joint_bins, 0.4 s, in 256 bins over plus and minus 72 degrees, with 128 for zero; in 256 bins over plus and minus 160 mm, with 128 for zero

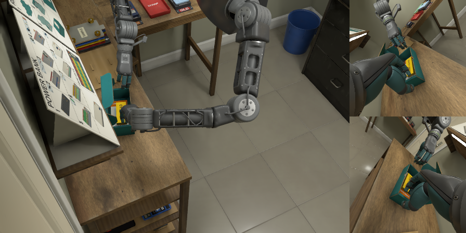R joints 78 32 -101 108 50 -42 18, 481 32 890, 22 -5 -97, 34 94 3, 28, tips 15 25 124, 24 68 126, 6 68 125, -10 40 66. L joints 35 47 -33 87 95 -78 -83, 541 259 897, 18 -11 -98, 12 99 -9, 28, tips 15 -25 124, 21 -68 125, 4 -68 125, -13 -69 122. Torso joints 358. Base. Camera 773 1122 2110, -26 -54 -80, -90 43 0

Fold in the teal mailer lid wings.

125 122 123 116 124 134 123 74 128 128 128 128 128 128 128 128 128 128 128 128 129 120 121 122 117 132 112 71 128 127 128 128 130 128 128 129 128 128 129 128 128 128 128 128
